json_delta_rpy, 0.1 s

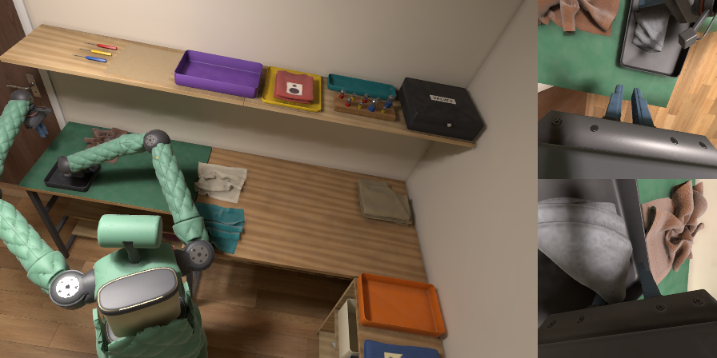R 869 160 35, 59 -32 -74, 65 -35 67, 34. L 978 320 213, -8 -15 -98, -88 47 0, 16. Base. Camera -683 -39 1547, 58 -36 -73, -38 -91 15

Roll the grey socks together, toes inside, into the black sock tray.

{"right": {"position": {"x": -1.6, "y": -0.7, "z": 0.2}, "rotation": {"roll": 0.0, "pitch": 0.3, "yaw": 0.0}}}
